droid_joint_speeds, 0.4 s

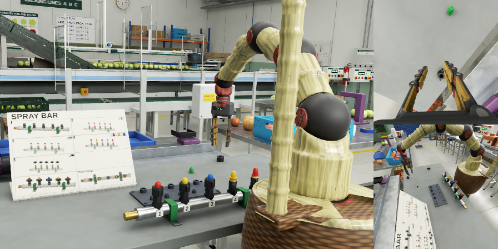R joints 17 47 16 55 0 61 39, 766 -220 959, -2 0 -100, 83 56 -1, 48. Torso joints 263. Base. Camera -601 763 1337, 85 -50 -18, -50 -87 4

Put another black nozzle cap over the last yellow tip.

[0.06, 0.55, -0.26, -0.58, 0.01, 0.28, -0.01, 0.64, 0.000, 0.000, 0.000, 0.000]
